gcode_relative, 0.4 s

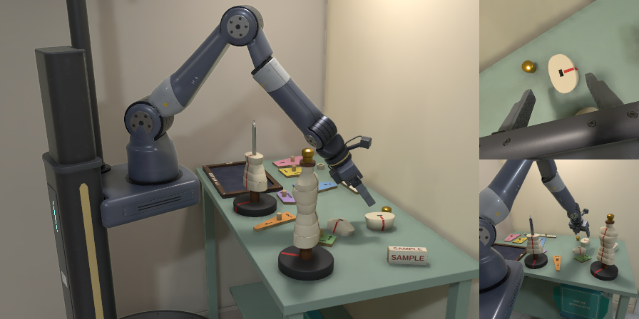R 495 -409 97, 49 -31 -81, -54 -84 -1, 77. Base. Camera -508 -1314 638, 52 79 -31, 83 -56 -2

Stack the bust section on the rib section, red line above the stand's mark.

G91 G1 X14.5 Y-18.4 Z-31.4 A1.4 B3.0 C4.0 S77.1
